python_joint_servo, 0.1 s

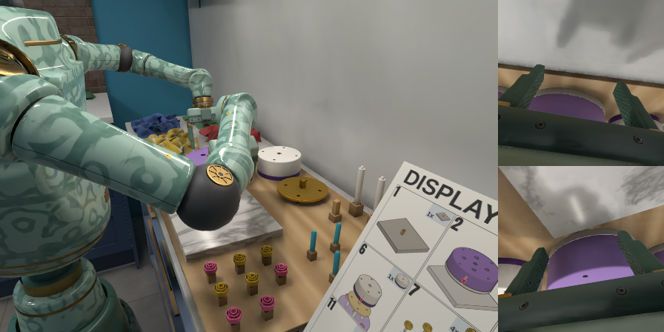R joints 65 21 -69 100 -140 97 -48, 448 8 65, 1 38 -93, -100 2 0, 91. L joints 85 66 -94 102 -100 76 -82, 449 296 60, -1 -36 -93, 100 -2 0, 91. Torso joints 341. Base. Camera 256 -721 431, 29 87 -40, 95 -32 -1
right.servo_j([1.137, 0.372, -1.205, 1.742, -2.451, 1.692, -0.844])
right.gripper.move(0.091)
left.servo_j([1.477, 1.158, -1.641, 1.782, -1.753, 1.335, -1.439])
left.gripper.move(0.091)
torso.move(0.341)
base.move(0.000, 0.000, 0.000)

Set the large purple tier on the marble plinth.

right.servo_j([1.133, 0.382, -1.212, 1.771, -2.464, 1.701, -0.817])
left.servo_j([1.475, 1.141, -1.638, 1.814, -1.773, 1.325, -1.381])
